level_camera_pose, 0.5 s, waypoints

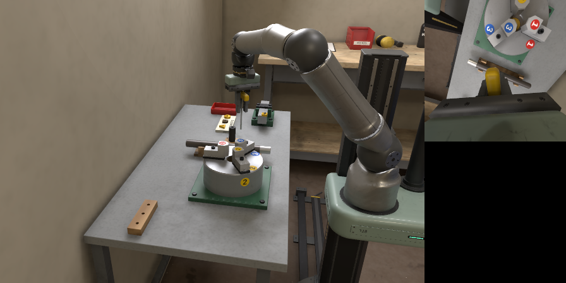R 103 453 1195, 1 100 -2, -95 0 -30, 17. Base. Camera 677, 0 44 90, 100 0 0
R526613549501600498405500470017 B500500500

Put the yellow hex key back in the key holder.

R524615566503600499477500403000
